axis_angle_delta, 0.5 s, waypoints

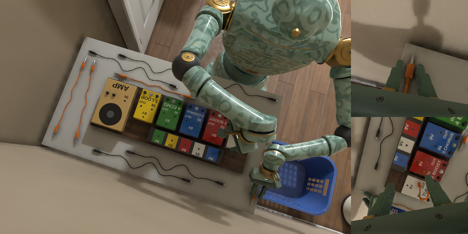R 549 -51 1059, 12 -16 -98, -82 -58 0, 58. L 705 164 827, 82 7 -57, 9 -100 1, 26. Base. Camera 686 -208 1944, -16 -6 -98, -33 94 0

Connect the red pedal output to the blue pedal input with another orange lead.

right position: 0.0 0.0 0.0; rotation: 0.69 -0.28 -0.67 0.2
left position: 0.0 0.0 -1.7
base: 0.0 0.0 0.0
